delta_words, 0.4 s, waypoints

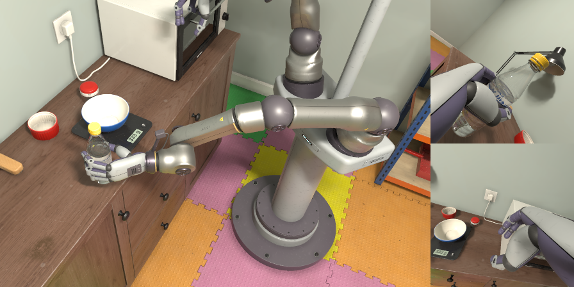R -21 664 1054, -23 96 -18, -79 -7 61, 50, tips 16 18 137, 25 84 138, 5 85 138, -11 31 88. L -264 867 715, -88 4 48, 48 5 88, 30, tips 16 -28 135, 25 -76 137, 6 -72 137, -14 -76 134. Camera 997, 7 75 66, 100 -9 0

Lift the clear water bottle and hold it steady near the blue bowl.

R left 16 down 12 near 32 tipaway 4 cw 3 tipright 5 open 1t500501500i500500500m500500500r500500500 L right 49 up 24 away 81 ccw 6 close 15t503474492i499514497m500508497r500504499
